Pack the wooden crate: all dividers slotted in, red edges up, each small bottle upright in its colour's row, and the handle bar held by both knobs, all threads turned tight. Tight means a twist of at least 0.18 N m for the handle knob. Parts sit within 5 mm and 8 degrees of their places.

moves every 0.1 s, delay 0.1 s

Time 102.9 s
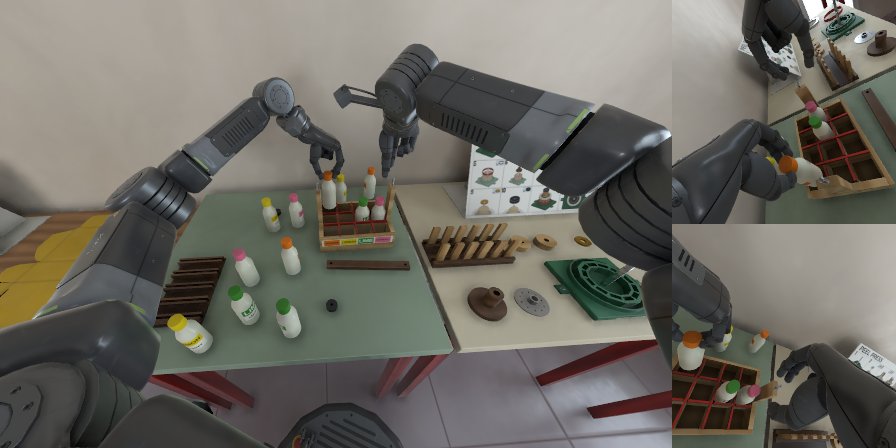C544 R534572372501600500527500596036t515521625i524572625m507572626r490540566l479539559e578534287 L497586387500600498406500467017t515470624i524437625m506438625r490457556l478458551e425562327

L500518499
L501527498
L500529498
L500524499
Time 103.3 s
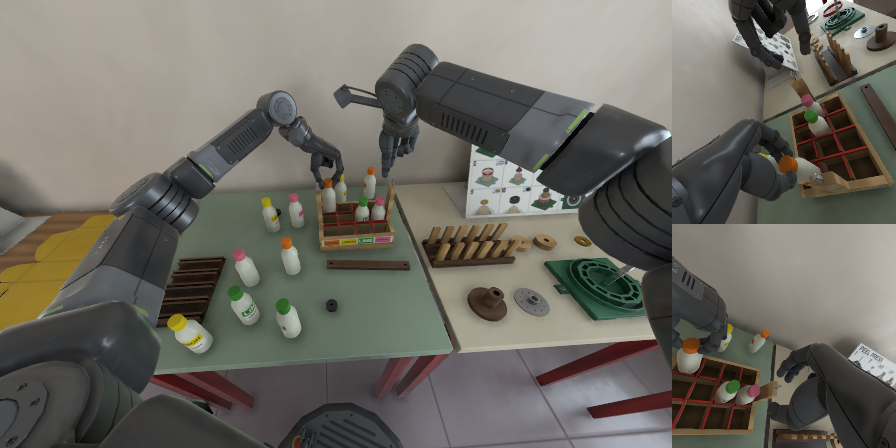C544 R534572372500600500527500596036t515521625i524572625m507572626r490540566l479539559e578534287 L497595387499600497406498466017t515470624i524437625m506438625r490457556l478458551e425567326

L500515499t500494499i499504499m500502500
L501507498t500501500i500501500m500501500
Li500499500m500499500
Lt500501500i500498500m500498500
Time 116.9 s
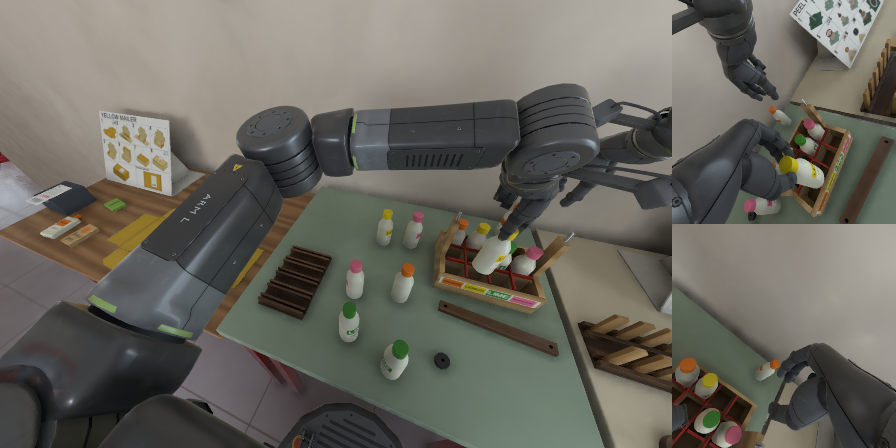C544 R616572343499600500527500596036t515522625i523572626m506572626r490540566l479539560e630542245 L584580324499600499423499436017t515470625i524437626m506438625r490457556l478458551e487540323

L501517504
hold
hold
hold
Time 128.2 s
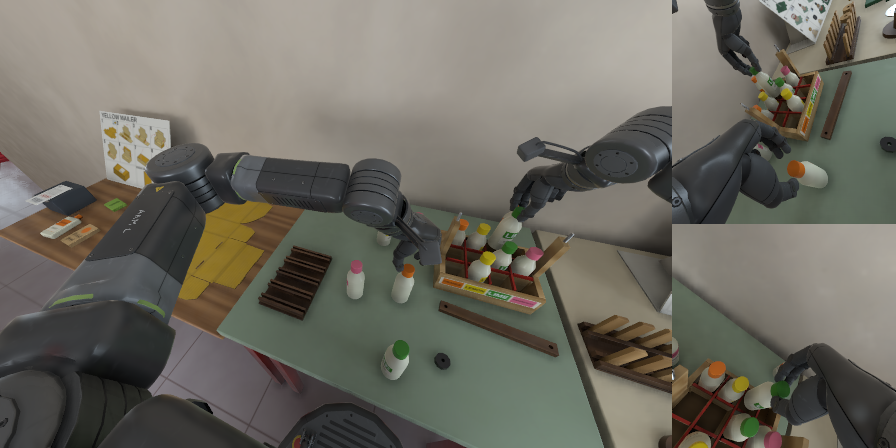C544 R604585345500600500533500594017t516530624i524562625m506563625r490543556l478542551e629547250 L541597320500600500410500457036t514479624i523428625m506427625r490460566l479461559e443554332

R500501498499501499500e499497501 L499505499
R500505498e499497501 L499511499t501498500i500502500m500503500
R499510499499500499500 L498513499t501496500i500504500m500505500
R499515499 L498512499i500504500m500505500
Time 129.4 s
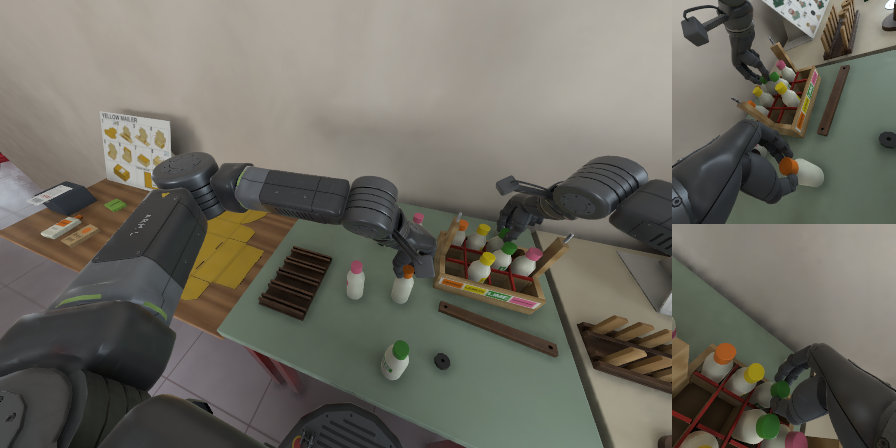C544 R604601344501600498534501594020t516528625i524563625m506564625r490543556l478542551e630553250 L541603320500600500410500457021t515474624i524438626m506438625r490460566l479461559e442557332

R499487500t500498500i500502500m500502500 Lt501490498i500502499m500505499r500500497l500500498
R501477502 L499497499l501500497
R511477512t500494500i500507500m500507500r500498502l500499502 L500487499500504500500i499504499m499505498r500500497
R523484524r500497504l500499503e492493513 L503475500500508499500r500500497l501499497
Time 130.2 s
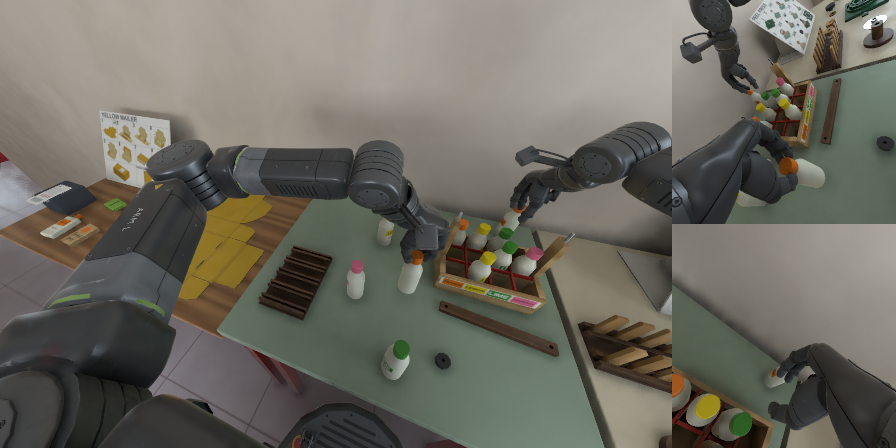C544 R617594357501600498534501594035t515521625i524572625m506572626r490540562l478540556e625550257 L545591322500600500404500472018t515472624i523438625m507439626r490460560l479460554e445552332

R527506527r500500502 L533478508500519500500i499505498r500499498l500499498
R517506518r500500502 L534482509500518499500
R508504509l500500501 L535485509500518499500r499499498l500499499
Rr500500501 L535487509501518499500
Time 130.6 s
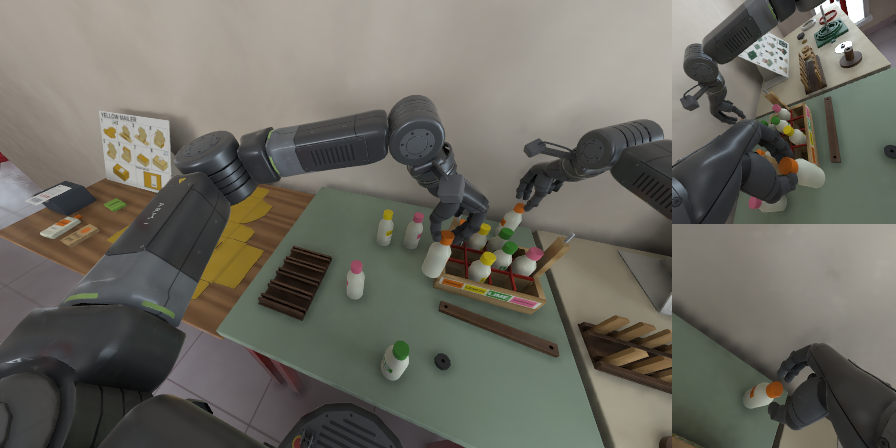C544 R628597369500600499534501594036t515521625i523572625m506572626r490540565l478540558e616554268 L560581326500600499400500502018t516472624i523438625m506439626r490459557l479460552e462550331

L531495508501518500500
Rl501499501 L525505507501518500500r500498499l500499499
R499498499 L515515505500514499500
L506517502500510499500
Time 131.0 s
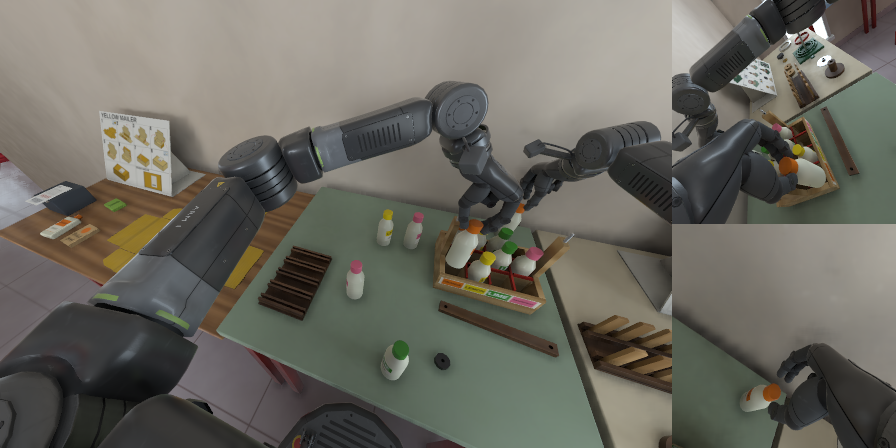C544 R629597370500600500534500594036t515521625i523572625m506572626r490540566l478539559e616554268 L572581329499600500404499528018t516472624i523438625m506439626r490457556l478458551e476553329

L500512500e504506499
hold
hold
hold
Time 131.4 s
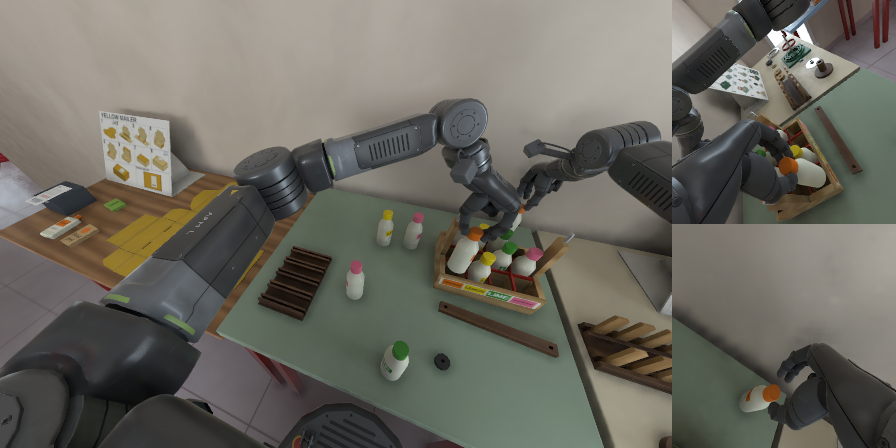C544 R629597370501600500534500594036t515521625i523572625m506572626r490540566l479539559e616554268 L573585329500600500406500533018t516472624i523438625m506439626r490457555l478458551e477554329

R499505499 L500502500501500499500
R499511500t500504500i500497500m500497500 L500506500502501499500
R498514499t500506500i500495500m500494500 L499511500
R498512499t499506500i500495500 L499516500
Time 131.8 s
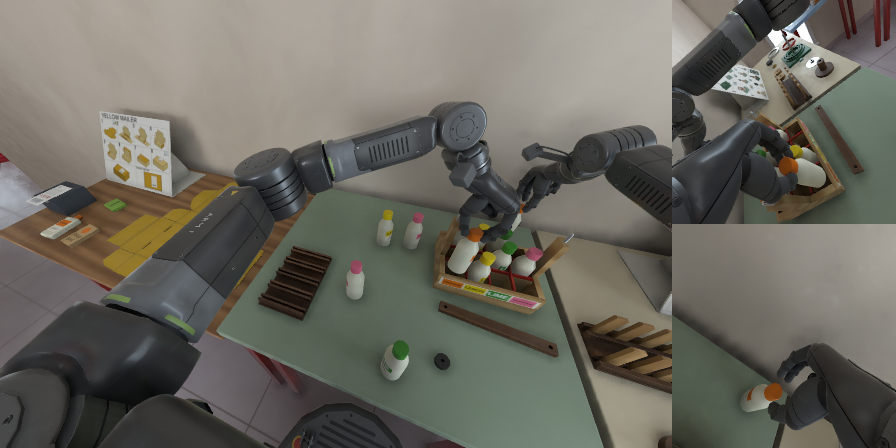C544 R629600370500600500534500594032t516523625i523570625m506570626r490540566l479539559e616556268 L574587330501600501406500534018t516472624i523438625m506439626r490457555l478458551e477556329

R498507499t499506500i500495500m500494500 L499523499
Rt500506500i500495500m500494500 L499528499
Rt500506500i500495500m500494500 L498525499
Rt500503499i500499500m500499499 L498519499t500492498i500504499m500505498
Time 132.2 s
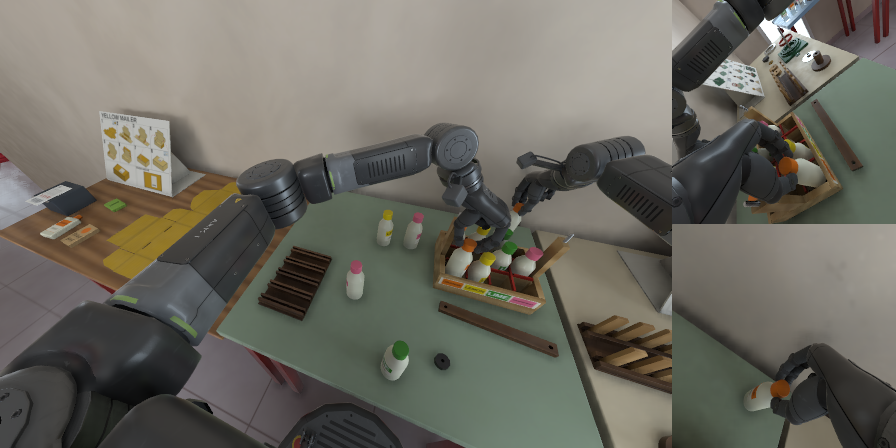C544 R628603370501600500534500594020t515529625i524565626m506564626r490540566l479539559e616557268 L574596330501600501406500534018t516472624i523438625m506439626r490457555l478458551e476560329

Rt501507497i500498499m500498498r500500499 L499509499t500497500i500501500m500502500
R499499499t501512496i499496498m500496497r500500497l500500498 L499503499t500501500i500499500m500499500
Rt501513496i499494498m500494498l501500497 Lt500501500i500498500
Rt501512497r500500497 L498497499t500501500i500498500m500498500
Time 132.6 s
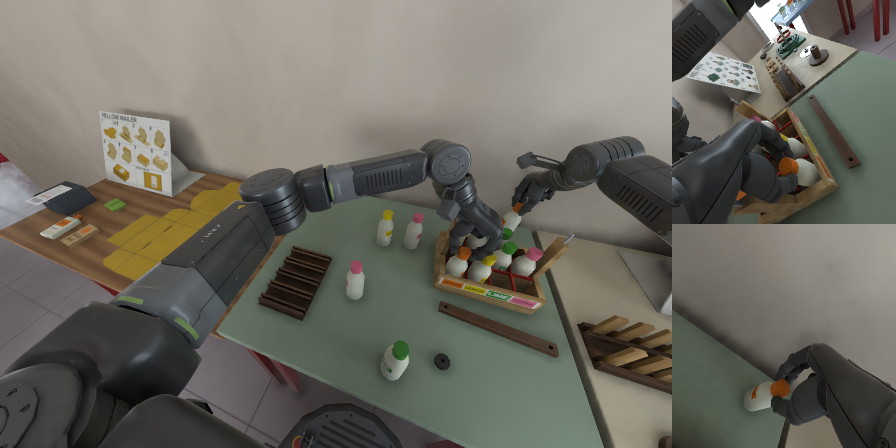C544 R629603370501600500534500594018t515530624i524564625m507563625r490540565l479539559e617557268 L574601330501600501406500534020t516473624i524438625m506439626r490457555l478458551e476564329

Rr500500497l501501497 L496487497t500502500i500497500m500497500e498491501
R498496499r500500497 L492476492e493485503
R498486498r500500497l500500498 L480476480t500506500i500493500m500490500r500501502l500501501
R497473498r500500497l500500498e498486501 L468484467t500504500m500491499r500502506l501502505
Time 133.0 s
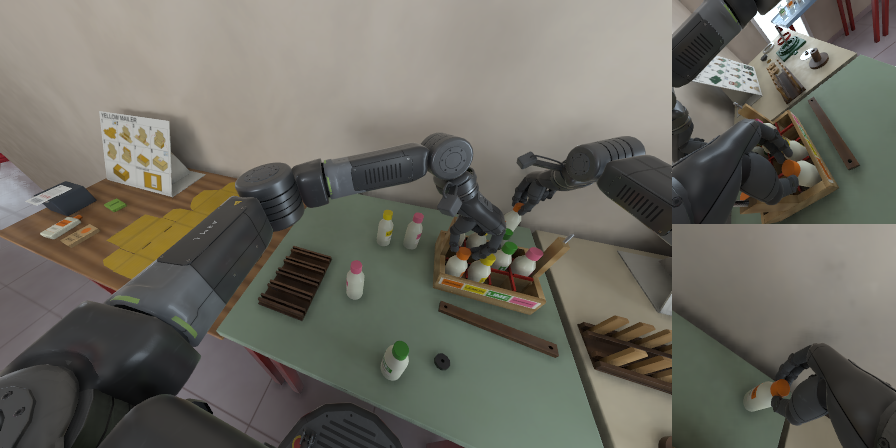C544 R628603370500600500534500594018t515531624i524564625m507563625r490540561l479540555e616557268 L573597328501600502406500534025t515475624i524435625m506436626r490457555l478458551e474560329

R493457496501500500500e500478498 L461492459t500502500i500495500m500494499r500501504l500501504
R488449493r500501498l500501498e500475498 L459499457r500503504l500500504
R482448489 L459503457r500502504l501501504
R476450487 L460502458
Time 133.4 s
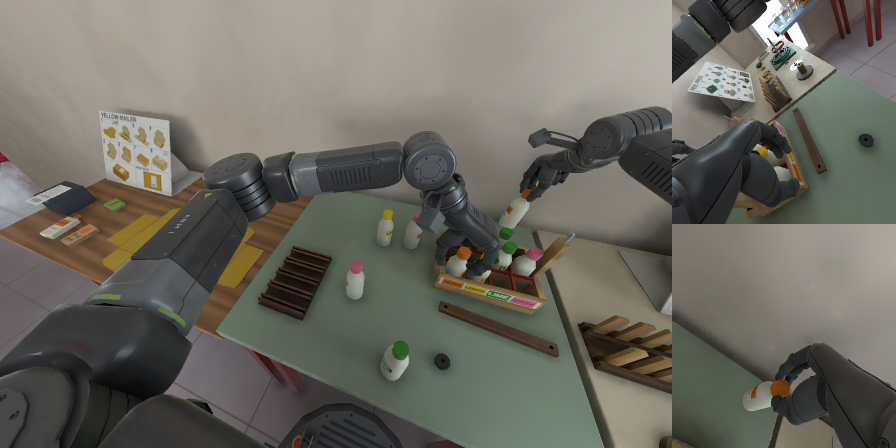C544 R626589368500600500534499594018t515531624i524564625m507563625r490540558l479540553e617549266 L559593313501600502406500534036t515479624i524428625m506427625r490459561l478460555e460558332

R469458483r499501499l500501499 L460504457499500501500r500500502l501501503
R463462480 L459503457r500500502
R458470476 L460503457e475498499
R454476475r500502499e503484490 L462503459r500499501e478498499
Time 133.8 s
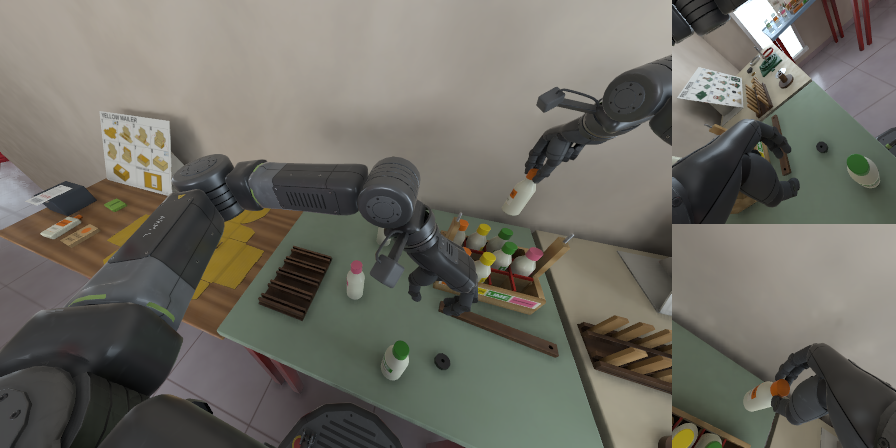C544 R615571362501600501534499594018t515531624i524564625m507563625r490541557l478542551e619541262 L543595296501600502406500534036t515479624i524428625m506427625r490461565l479461559e448559332

R452482474e502485492 L469504467499500501500e484499499
R451485474e500487495 L478505477e490500499
R452488473499500501500e498488497 L489503489
R453493474 L496501496
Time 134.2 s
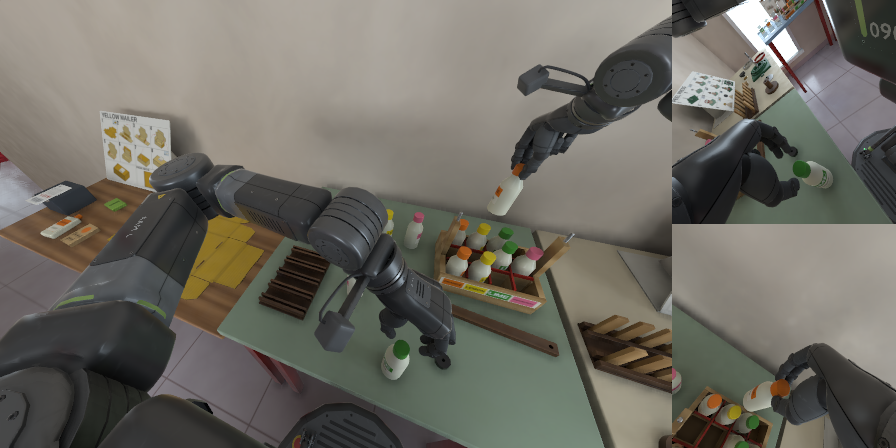C544 R596563352501600501534499594018t515531624i524564625m507563625r490543556l478542551e621535259 L530596283500600501406500534036t515479624i524428625m506427625r490460566l479461560e442558332

R459509477
R467527482
R481543489
R492548495
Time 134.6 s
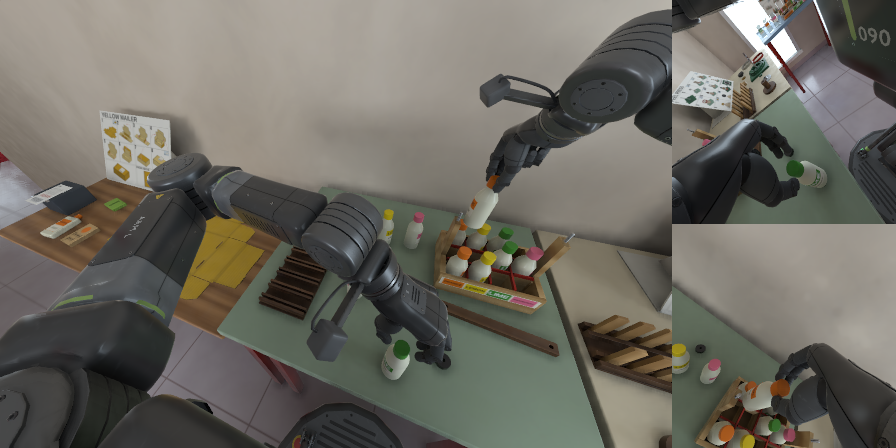C544 R580567342501600501534499594018t515531624i524564625m507563625r490543556l478542551e621534259 L529597282500600501406500534036t515479624i524428625m506427625r490460566l479461560e441558332

R499542498e506518500
R500529499e503512500
R499514499e501504500
Re500503501
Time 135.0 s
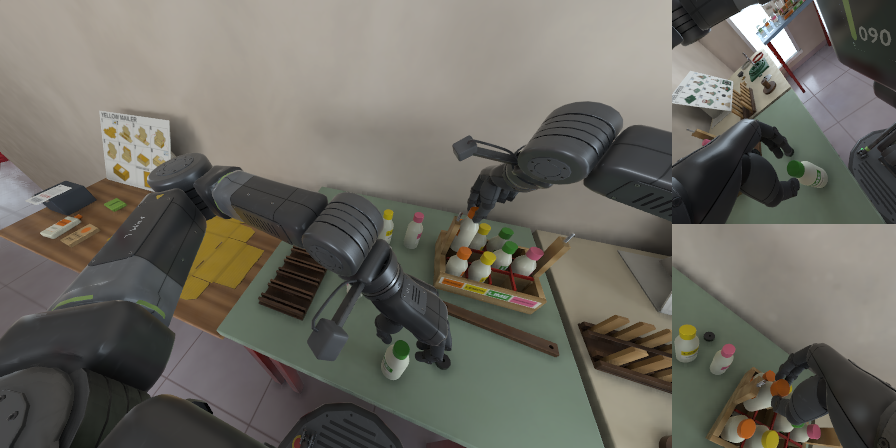C544 R578585341500600500534500594018t515531624i524564625m507563625r490543556l478542551e622542259 L529597282500600500406500534036t515479624i524428625m506427625r490460566l479461560e441558332

hold
hold
hold
hold
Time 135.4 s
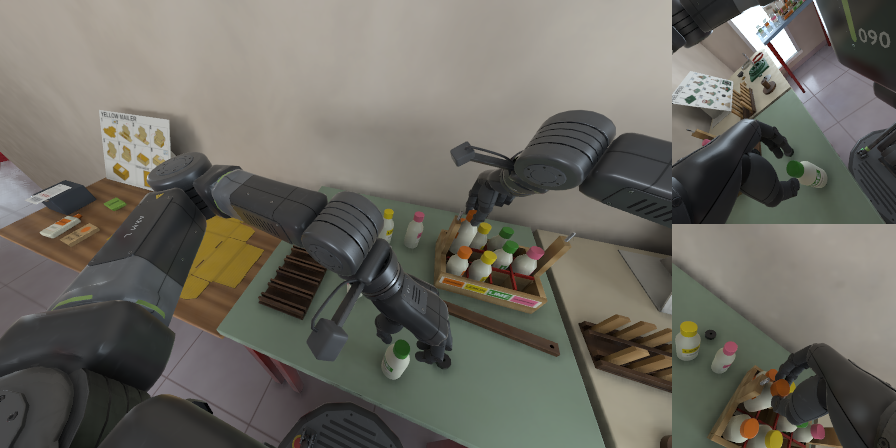C544 R578585341500600500534500594018t515531624i524564625m507563625r490543556l478542551e623542259 L529596282500600501406500534036t515479624i524428625m506427625r490460566l479461560e441558332

R500501498501500500500
R500505497502499501500 L499500499
R501510497 L500505500
R501515498501500500500 L500511500t500497500i500502500m500502500
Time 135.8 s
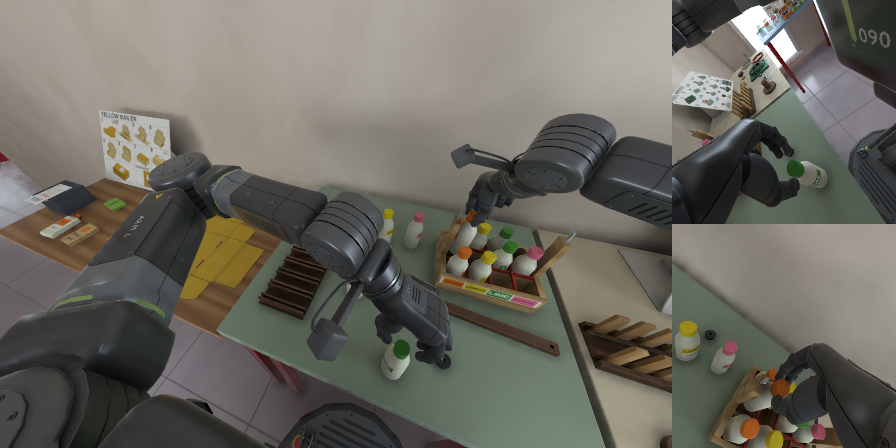C544 R578586341500600501534499594018t515531624i524564625m507563625r490543556l478542551e623543258 L529597282500600501406500534036t515479624i524428625m506427625r490460566l479461560e441558332

R500523499 L500514500t500495500i500505500m500505500
R499530499 L499512500
R499527499e501512501 L499507500t500496500i500505500m500505500
R499518499t501508498i499495499m499495498e500507501 Lt500496500i500505500m500505500
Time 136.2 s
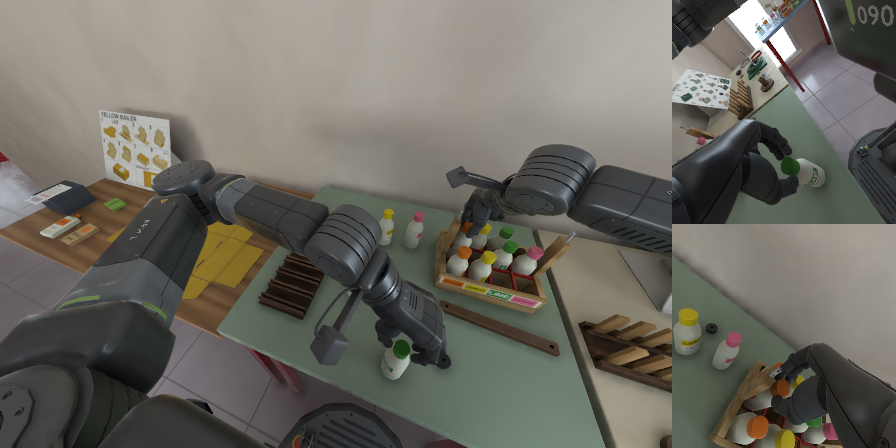C544 R578597341500600502534498594018t515531624i524564625m507563625r490543556l478542551e624549258 L529602282500600500406500534027t515474624i524433625m506432625r490460566l479461560e441562332

R499509499t500503499i500498499m500498499e500502500 Lt499496500i500505500m500505500
R499503499t500499500i500501500m500501500 L499500499t499496500i500505500m500505500
Rt500499500i500502500m500502500 Lt500501500i499500500m500505500
R499497499t500499500i500502500m500502500 Lt500499500i500502500m500501500
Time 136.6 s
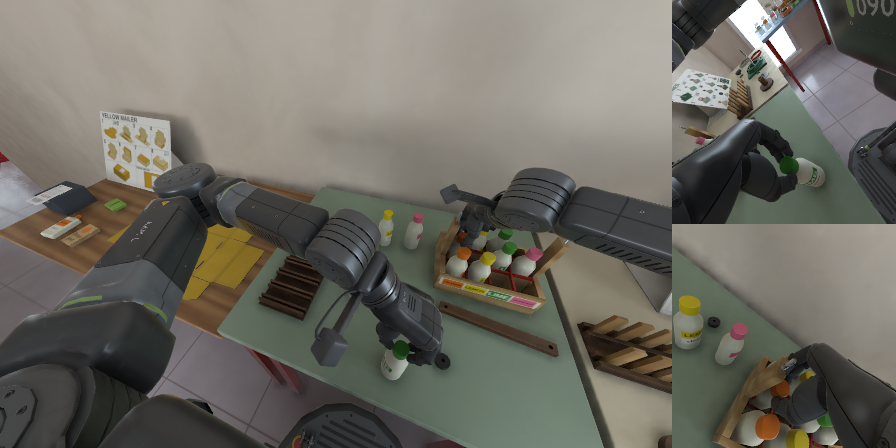C544 R578602341500600502534498594020t515529624i524565625m506564625r490543556l478542551e624550258 L529603282500600501406500534020t515472625i524437626m506437625r490460566l479461560e441562332

R500487498t500498500i500502500m500503500 Lt501494498i499503499m500501499
R502476495t500498500i500502500 Lt501489497i499505498m500502498r500500497l500500497
R508468484t500493500i500506500m500507500r500499502l500499501 Ll501500497
R514467472i500505500r500498506l500499503 L500497499i500506499m500503499r500500497
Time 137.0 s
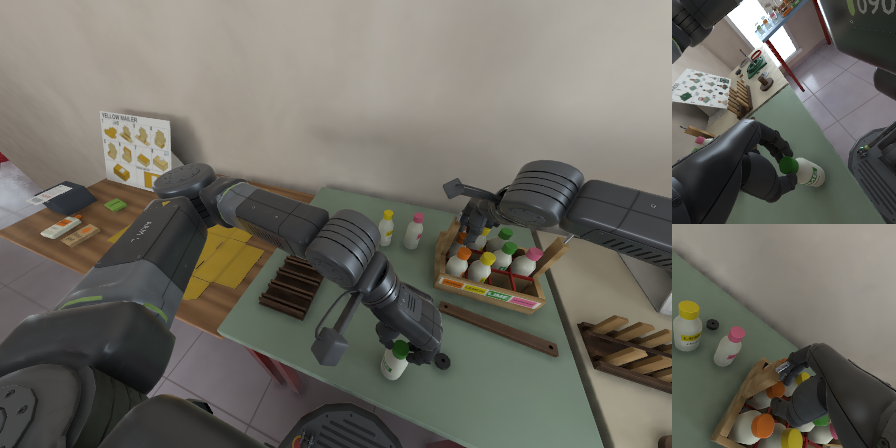C544 R579596340500600502534498594026t515527624i524568625m506567625r490543556l478542551e626547255 L529603282500600501406500534018t515471624i524437625m506438625r490460564l479461558e440562332

R520476462r500499505l500499503 L501487498r500500497l501499497
R523488456499500500500m500501500l501499506 L503474499500499500500
R525497453r500500502 L510460501500497500500m499504499r500500497l500500498
R525498453r500500502l501499504e518503449 L519454502500495500500t501491498i498506498r500500497l500500498
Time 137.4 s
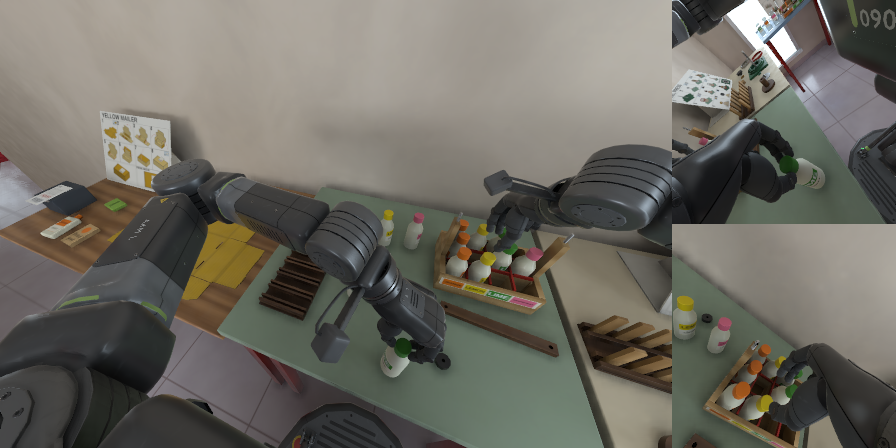C544 R586588326500600502534498594036t515522624i524572625m506573625r490541561l478540555e632546244 L530598283500600500406500533018t515470624i525437626m507438625r490460561l479460555e442559332

R526499452r500500502e515504446 L532459504500491500500t501489497i498507497m500505498l500500498
R525499453499500500500r500500502 L542471507500488500500r500499498l500499498
R524501453 L549482510500486500500i499507498
R524499454r500499501 L551487513500485499500l500499499
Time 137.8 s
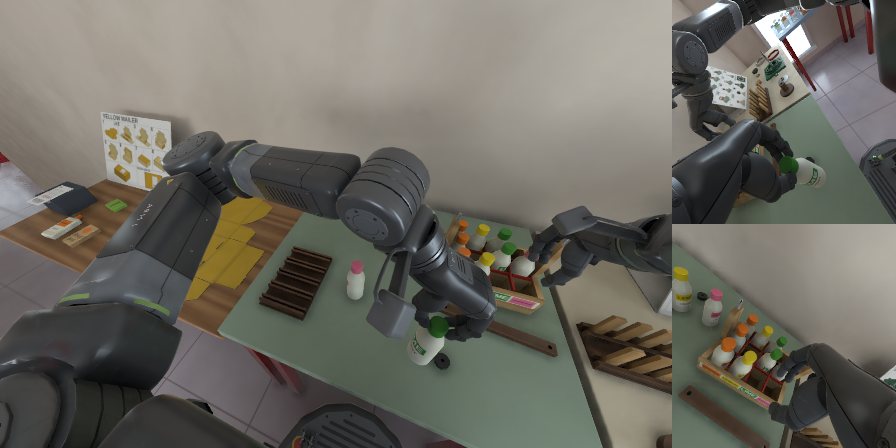C543 R597588307500600502534498594036t515521624i524572625m506573625r490541564l479539559e638548222 L542583285500600500403500522017t515470624i524437625m506439625r490460558l479460552e454548333

R524499455499500500500r500499501 L550490516500485499500r499499499l500499499
R522498456r500499501 L549490521501484499500e538487491
R516500465498500499500 L546490526501484499500e535486489
R511502476 L545490530501484499500r500498499e534489488
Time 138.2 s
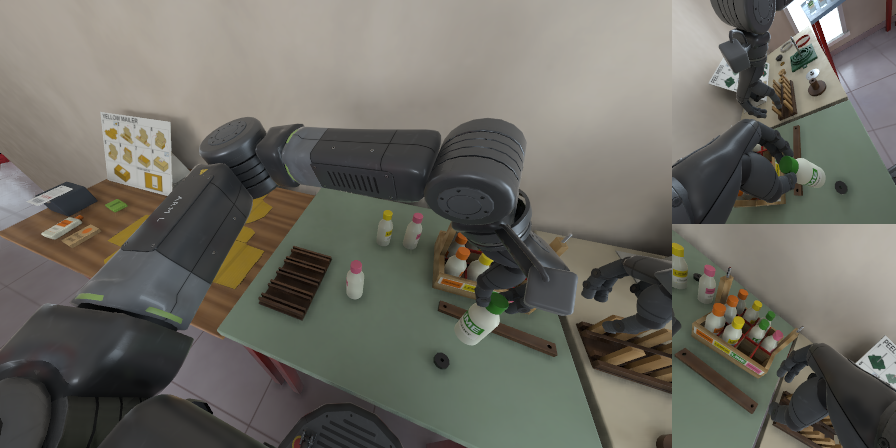C543 R607588289499600501534499594036t515521624i524572625m506573625r490540565l479539559e638553197 L563579291499600500400499501017t515470624i524437626m506439625r490458557l478459551e470543330

R505501489 L542490535501484499500e532489487
L540492537500484499500
L538490540500484499500e527489485
R499499501 L535494541501484499500e526486483
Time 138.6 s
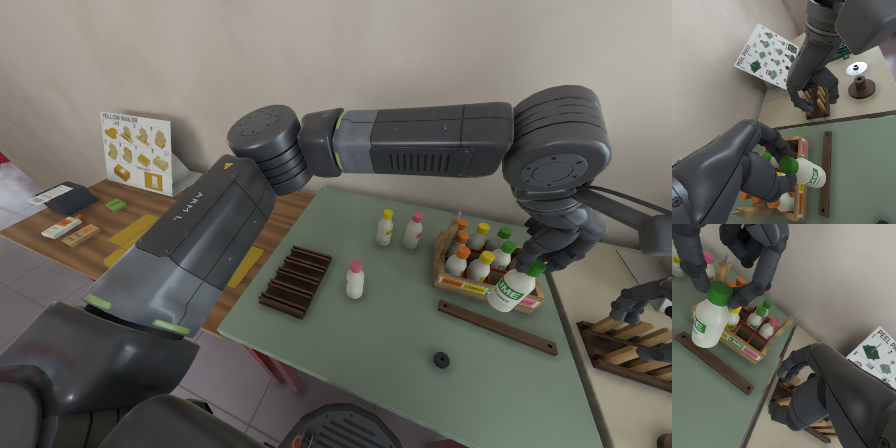C543 R610588282500600500534500594036t515521624i524572625m506573625r490540566l479539559e636555190 L583574307499600499403499475017t515470624i524437626m506439625r490457556l478459551e486537323

L530507538501486499500e525494485
L523522532501489499500
L513528521501493499500
L505526510
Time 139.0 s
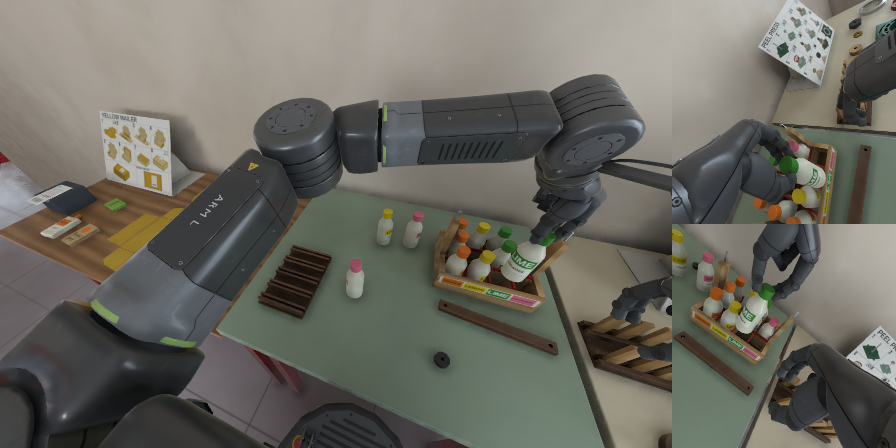C544 R610588282500600500534500594036t515521624i524572625m506573625r490540566l479539559e636555190 L594577319499600500408499460017t515470624i524437626m506439625r490457556l478459551e493536319

L499516502
hold
L498499500
hold
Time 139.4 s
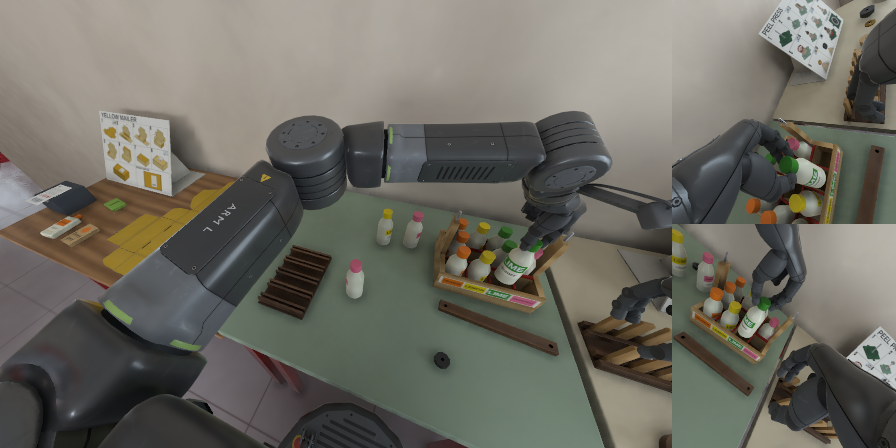C544 R610588282500600500534500594036t515521624i524572625m506573625r490540566l479539559e636555190 L596585322500600500410500457017t515470624i524437626m506439625r490457556l478459551e494541320

hold
L498502501
L497506502500500499500
L497511502
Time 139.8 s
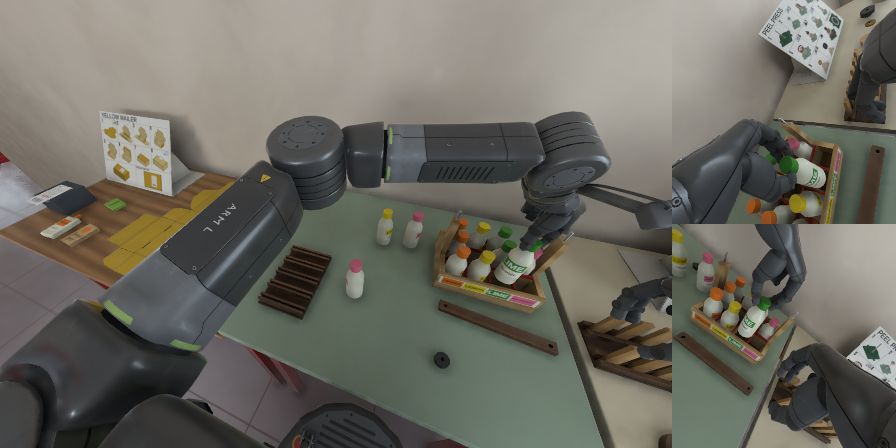C544 R610588282500600500534500594036t515521624i524572625m506573625r490540566l479539559e636555190 L596585322500600500410500457017t515470624i524437626m506439625r490457556l478459551e494541320

L498516500
L499523499
L499528499
L498525500
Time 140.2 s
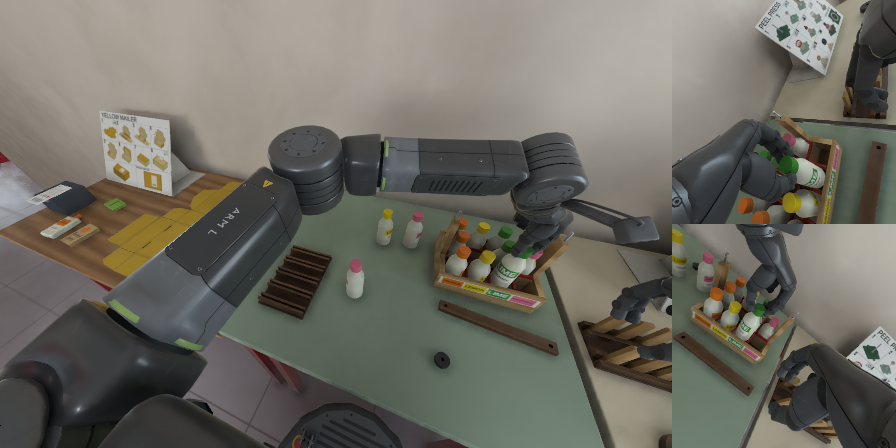C544 R610588282500600500534500594036t515521624i524572625m506573625r490540566l479539559e636555190 L596592323501600500410501457017t515470624i524437626m506439625r490457556l478459551e494545321

L498518500t502491498i499505498m500503499
L498509500t501497500i500502500m500501500
L499503499t500501500i500499500m500499500
Li500499500
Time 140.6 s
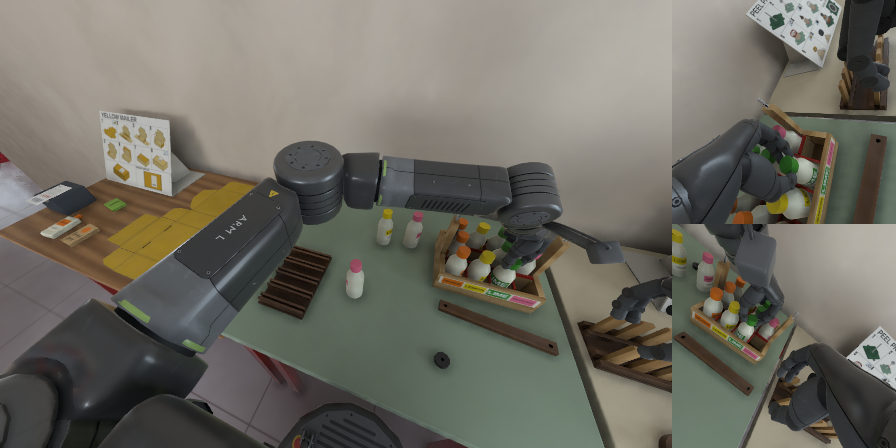C544 R610588282500600500534500594036t515521624i524572625m506573625r490540566l479539559e636555190 L596601323501600500410501457018t515471624i524437626m507439625r490457556l478459551e494550322

R497499500 L499497499t500502500i500498500m500498500
R488498504 L498486501t500502500i500498500m500497500
R476497510 L496473502t500505500i500494500m500494500r500501501l500501501
R462499516e506488537 L490460508500498500500t500503500m500494500r500501502l501502503
